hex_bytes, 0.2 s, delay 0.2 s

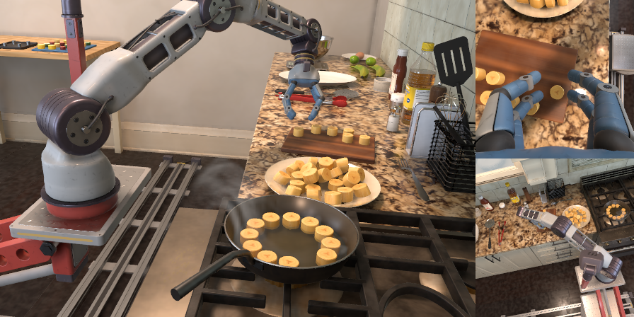R 206 398 1260, -3 86 -50, -100 -1 4, 40, tips 18 -28 147, 18 28 147, -18 28 147, -18 -28 146. Base. Camera 1398, 1 40 92, 100 -3 0

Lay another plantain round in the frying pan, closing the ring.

7B981A899800800800ADD800800800800800800800800800800800800800800800
